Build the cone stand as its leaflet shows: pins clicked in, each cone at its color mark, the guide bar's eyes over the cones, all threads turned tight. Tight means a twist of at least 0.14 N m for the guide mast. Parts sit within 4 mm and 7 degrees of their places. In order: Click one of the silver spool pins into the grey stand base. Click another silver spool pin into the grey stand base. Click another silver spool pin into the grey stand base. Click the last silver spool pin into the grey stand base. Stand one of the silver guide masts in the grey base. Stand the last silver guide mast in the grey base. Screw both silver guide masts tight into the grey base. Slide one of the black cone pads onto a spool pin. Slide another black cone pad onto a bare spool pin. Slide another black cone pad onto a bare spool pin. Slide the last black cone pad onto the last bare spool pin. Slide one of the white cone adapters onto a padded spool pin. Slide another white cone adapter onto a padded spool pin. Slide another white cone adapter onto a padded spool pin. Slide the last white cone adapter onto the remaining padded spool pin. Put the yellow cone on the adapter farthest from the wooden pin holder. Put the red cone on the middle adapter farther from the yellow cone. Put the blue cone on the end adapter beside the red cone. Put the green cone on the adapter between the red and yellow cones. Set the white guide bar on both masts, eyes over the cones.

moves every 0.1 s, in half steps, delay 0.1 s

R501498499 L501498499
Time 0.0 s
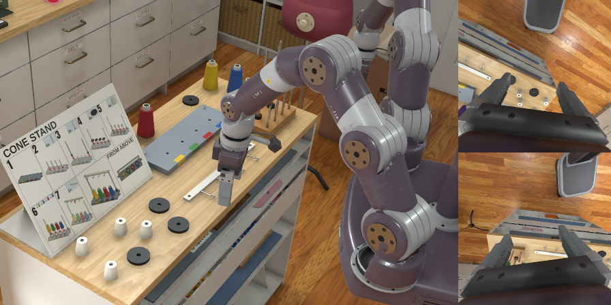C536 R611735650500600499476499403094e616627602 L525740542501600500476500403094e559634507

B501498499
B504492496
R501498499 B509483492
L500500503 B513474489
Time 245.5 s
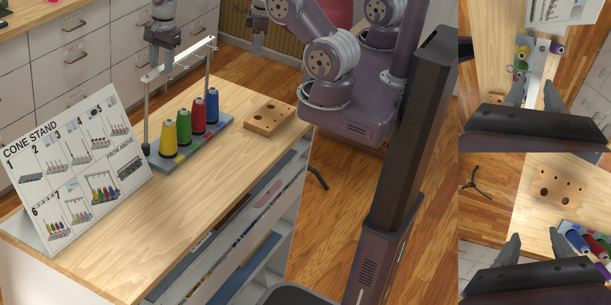C536 R547751741500600500498500400059e578636713 L474730665500600500415500552040e520635629

L514458489
L532462476
L550470462
L567476448
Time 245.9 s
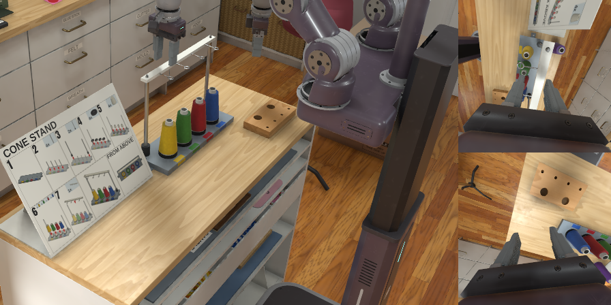C536 R547751741500600500498500400059e578636713 L479723661500600500415500552040e524628626

L577480442
L575486443
L561490452
L543494466
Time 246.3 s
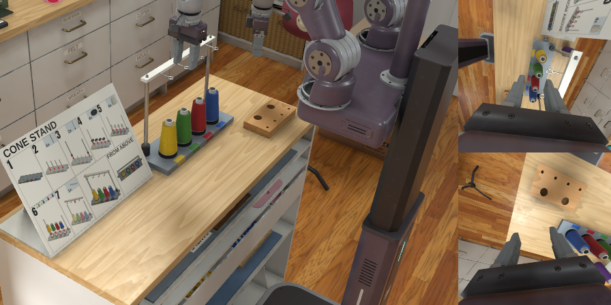C536 R548751741500600500498500400059e578636713 L493719650499600500415499552040e532615619

L529496476
L516498486
L507500495500502500500
hold
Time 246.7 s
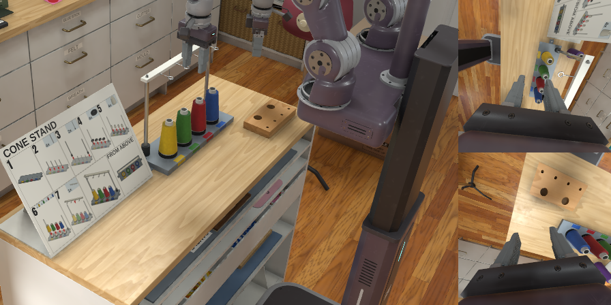C536 R547751741500600500498500400059e577637713 L498719646500600500415500552040e536611616

L502498496500500500500
L502498496
hold
hold
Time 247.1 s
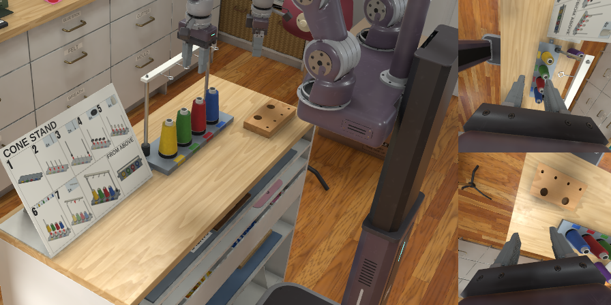C536 R547751741500600500498500400059e578637713 L498719646500600500415500552040e536611616

hold
hold
hold
hold
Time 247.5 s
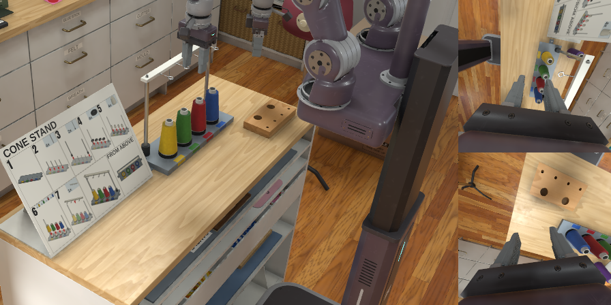C536 R547751741500600500498500400059e578637713 L498719646500600500415500552040e536611616

hold
hold
hold
hold
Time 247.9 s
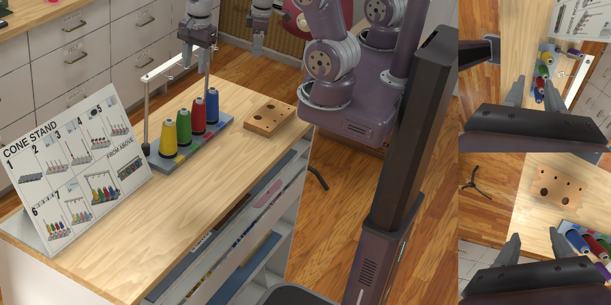C536 R547751741500600500498500400059e578637713 L498719646500600500415500552040e536611616

done
